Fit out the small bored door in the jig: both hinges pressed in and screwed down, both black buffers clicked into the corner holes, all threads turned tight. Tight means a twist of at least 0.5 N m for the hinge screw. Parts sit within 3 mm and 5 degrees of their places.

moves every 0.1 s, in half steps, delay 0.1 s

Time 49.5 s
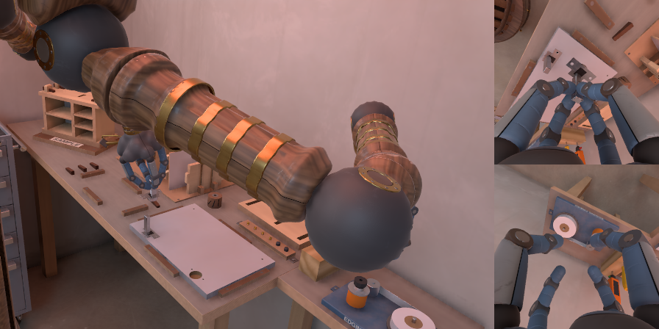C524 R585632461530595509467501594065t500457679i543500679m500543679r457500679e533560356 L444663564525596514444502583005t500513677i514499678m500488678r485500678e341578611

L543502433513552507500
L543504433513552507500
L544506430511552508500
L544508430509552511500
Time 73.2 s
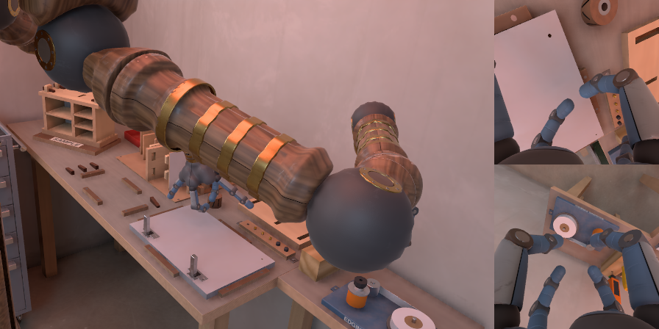C524 R585633461530595509467501594065t500457679i543500679m500543679r457500679e532560355 L491686577528595513533477592019t500519663i646500657m500481663r354500658e375591607

L595514486481454515500
L590516485481458520500
L586516487484462520500e627510437
L577516487487468518500e614514426
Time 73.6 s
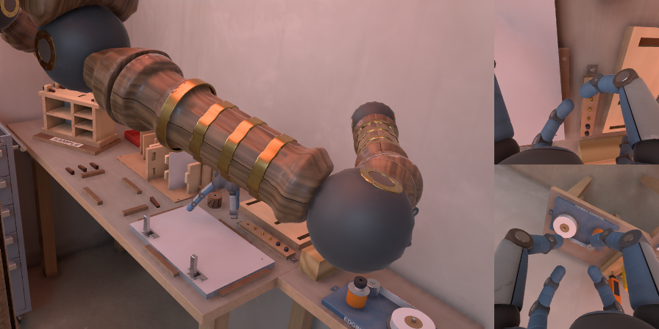C524 R585633461530595509467501594065t500457679i543500679m500543679r457500679e532560355 L512689575511599506500494600019t500519663i646500657m500481663r354500658e401597596

L562518489492474514500e598506432
L545520491496480509500
L529514495499488503500
L515510498
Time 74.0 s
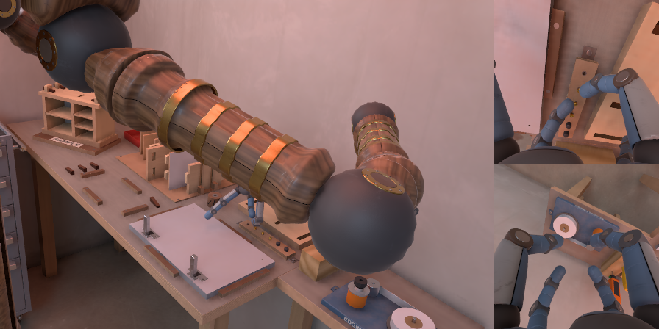C524 R585633461530595509467501594065t500457679i543500679m500543679r457500679e532560355 L525694572499600500482500598019t500519663i646500657m500481663r354500658e422598582

L504508503501498497500
L498506501
L497504499
L497502499
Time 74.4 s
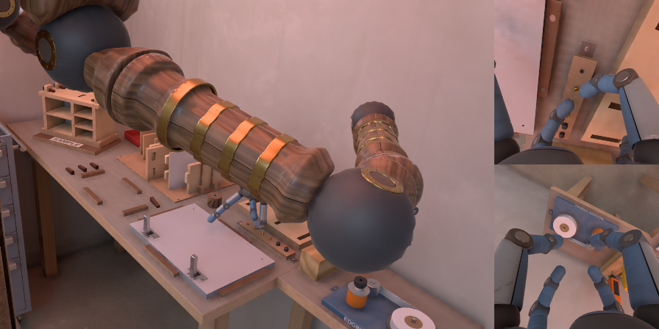C524 R585632461530595509467501594065t500457679i543500679m500543679r457500679e532560355 L526696572500600500480500598019t500519663i646500657m500481663r354500658e425598580

hold
hold
hold
L496502502
L496506502
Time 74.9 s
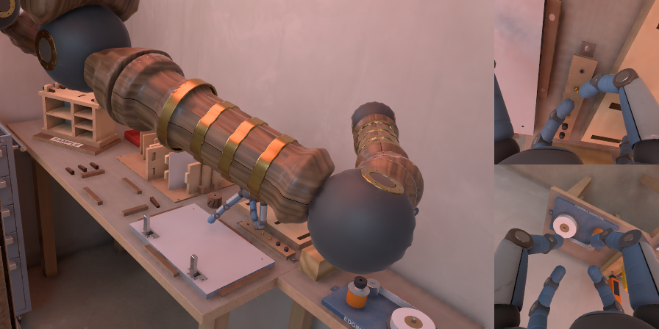C524 R585633461530595509467501594065t500457679i543500679m500543679r457500679e532560355 L526696572500600500480500598019t500519663i646500657m500481663r354500658e425598580

L497510499
L497512499
L497512499
L498510501
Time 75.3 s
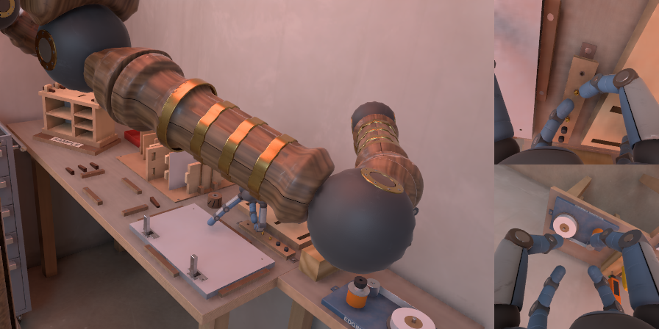C524 R585633461530595509467501594065t500457679i543500679m500543679r457500679e532560355 L526699572500600500480500598019t500519663i646500657m500481663r354500658e425599579

L498506501
L497502499
hold
hold
